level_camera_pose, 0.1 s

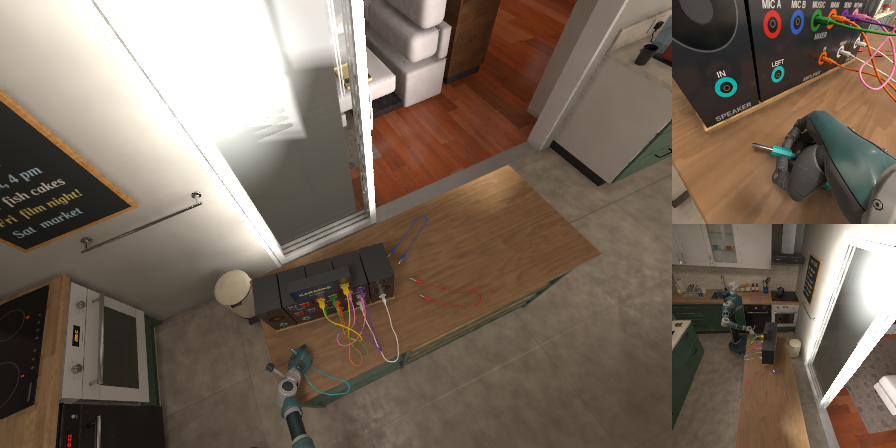R -367 1367 220, -39 83 40, 70 -1 71, 2, tips 18 34 106, 19 57 108, 6 44 63, -10 41 57, -22 41 52. Base. Camera 2213, -12 84 53, 99 14 0
R408842305461583540570499571002t500500500i500500500m500500500r500500500l500500500 B500500500

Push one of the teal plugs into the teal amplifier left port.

R408843305461583540570499571000t500509496i502491495m500501499l500501499
